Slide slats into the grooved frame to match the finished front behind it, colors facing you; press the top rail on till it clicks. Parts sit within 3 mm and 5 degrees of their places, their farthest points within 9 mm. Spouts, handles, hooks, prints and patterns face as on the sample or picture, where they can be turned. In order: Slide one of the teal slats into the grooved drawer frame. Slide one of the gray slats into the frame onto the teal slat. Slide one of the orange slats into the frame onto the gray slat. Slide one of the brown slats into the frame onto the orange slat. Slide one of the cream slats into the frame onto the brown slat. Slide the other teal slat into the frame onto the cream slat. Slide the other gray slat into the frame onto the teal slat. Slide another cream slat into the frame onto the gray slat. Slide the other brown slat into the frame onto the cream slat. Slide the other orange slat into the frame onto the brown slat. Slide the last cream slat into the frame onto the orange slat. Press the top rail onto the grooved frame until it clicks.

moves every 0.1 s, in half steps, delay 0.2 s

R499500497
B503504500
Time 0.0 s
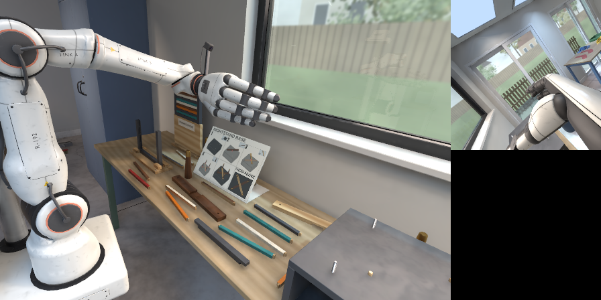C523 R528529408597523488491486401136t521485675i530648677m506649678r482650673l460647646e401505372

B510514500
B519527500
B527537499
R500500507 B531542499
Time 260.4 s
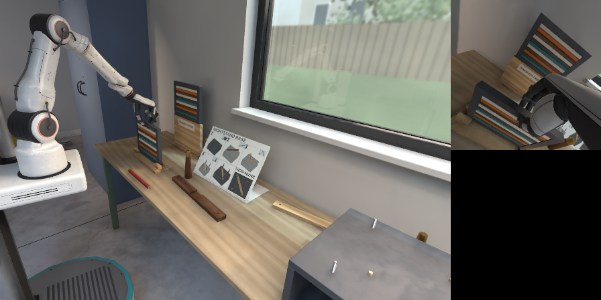C523 R386611613504600506575492566023t522545676i533590678m509589678r486561579l469559572e340492500

R497450493501500498500t500488501i500510501m500510500r500497508l501497507
R483434482503500495500r500498506l501499504
R468426469507500493500i500502500r500496506l501498507
R449426454512500489500r500498505l501499506
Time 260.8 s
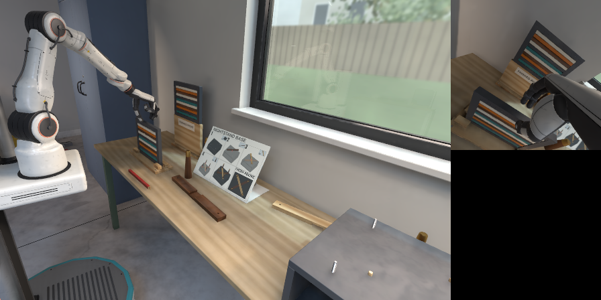C523 R385602612506600507575491566047t521533677i533601678m509601678r486558585l469557577e339491496

R435436442512500486500
R426450435510500485500r500500503
R424464434508500484500r500501502l500500501
R432476440505500489500r500501502
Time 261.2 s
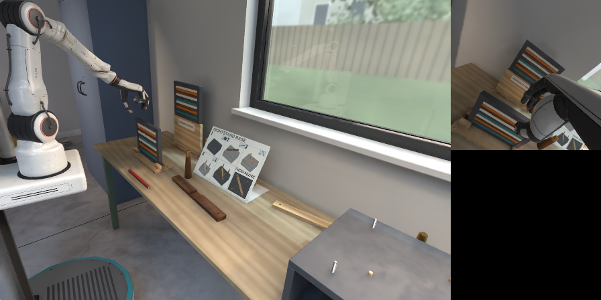C523 R374587603515598516573478564049t521531677i533602678m509602678r486556591l470556584e333486478

R444484450502500494500
R463492465499500497500
R480498479
R491500492
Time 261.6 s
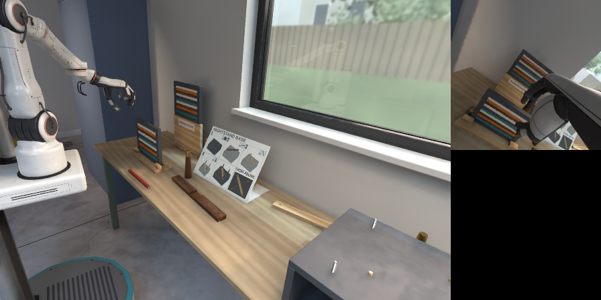C523 R361581591524595522571468563049t521531677i533602678m509602678r486557593l469556584e331485462

R498500496
hold
hold
hold
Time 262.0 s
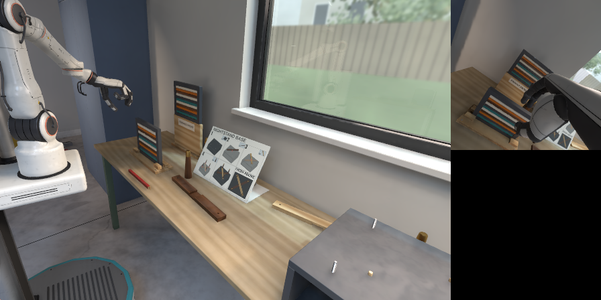C523 R359581590523595521571469563049t521531677i533602678m509602678r486557593l469556584e331485459

hold
hold
hold
hold
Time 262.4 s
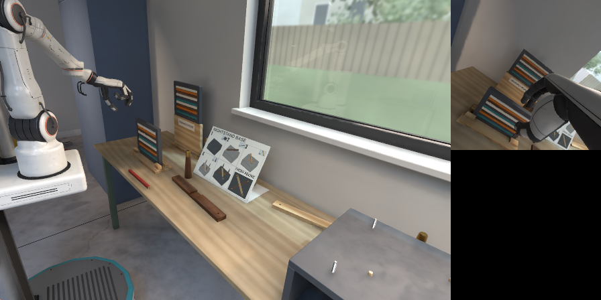C523 R359581590523595520571469563049t521531677i533602678m509602678r486557593l469556584e331485459

hold
hold
hold
hold
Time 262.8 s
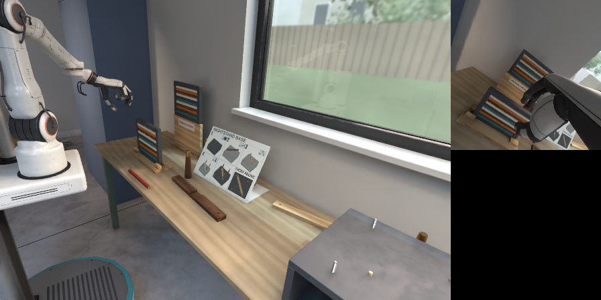C523 R359581590523595520571469563049t521531677i533602678m509602678r486557593l469556584e331485459

done
